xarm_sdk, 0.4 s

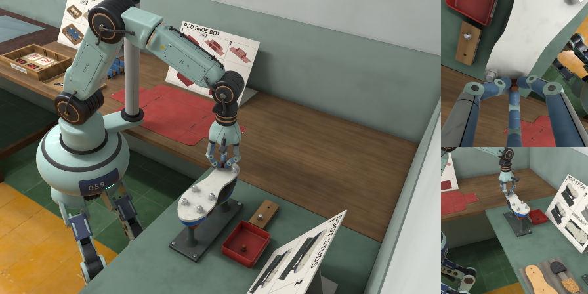R 402 273 174, 0 0 -100, -94 -34 0, 11, tips 0 -14 146, 13 6 146, -11 6 145. Camera 1125 -283 915, -64 48 -60, 57 82 5
arm.set_servo_cartesian([402.4, 273.0, 173.7, 179.9, -0.2, -70.2])
arm.set_gripper_position(67)
arm.move_thumb(0.0, -14.4, 145.8)
arm.move_index(12.9, 5.9, 145.7)
arm.move_middle(-10.7, 5.7, 144.9)

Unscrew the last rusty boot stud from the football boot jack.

arm.set_servo_cartesian([402.4, 273.1, 173.6, 180.4, -0.2, -64.5])
arm.set_gripper_position(0)
arm.move_thumb(0.0, -7.4, 142.8)
arm.move_index(6.0, -0.1, 141.7)
arm.move_middle(-5.7, 3.8, 142.9)
